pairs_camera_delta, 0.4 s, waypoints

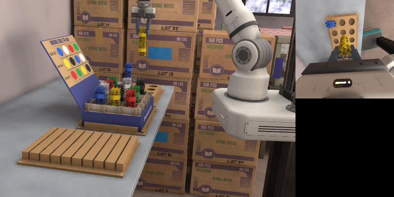R -26 -326 1601, -4 96 28, 98 9 -15, 38. Base. Camera 447, 4 -96 -28

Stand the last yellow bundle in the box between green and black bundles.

position x=-2 y=+41 z=-147 rotation rx=-0.2 ry=+0.0 rz=-0.1 grip=-3 | base forward=+0 left=+0 turn_left=+0.0
